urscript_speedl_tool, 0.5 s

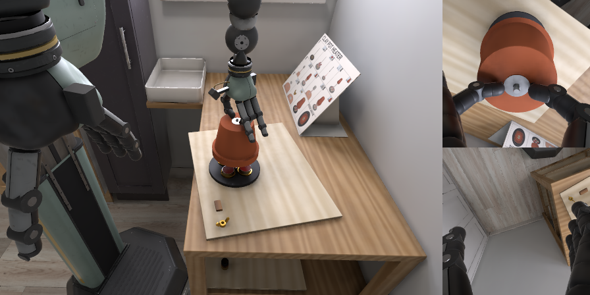R -156 233 207, 0 100 0, 30 0 95, 126, tips 0 -75 145, 23 74 147, 0 74 147, -23 74 147. L 51 439 642, 0 100 0, -58 1 81, 26, tips 0 23 129, 23 -93 138, 0 -21 130, -23 -92 138. Base. Camera 642, 1 64 77, 100 -1 0

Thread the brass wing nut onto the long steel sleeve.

speedl(in_tool([0.000, 0.000, 0.000, 0.00, 0.00, 0.00]), a=5) # right
rq_move(0) # right
set_thumb([0.000, 0.000, 0.000]) # right
set_index([0.000, 0.000, 0.000]) # right
set_middle([0.000, 0.000, 0.000]) # right
set_ring([0.000, 0.000, 0.000]) # right
speedl(in_tool([0.000, 0.001, -0.068, 0.00, 0.00, 0.00]), a=5) # left
rq_move(178) # left
set_thumb([0.000, 0.008, 0.000]) # left
set_index([0.000, -0.006, -0.006]) # left
set_middle([0.000, -0.007, 0.000]) # left
set_ring([0.000, -0.006, -0.006]) # left
set_base([0.000, 0.000, 0.000])
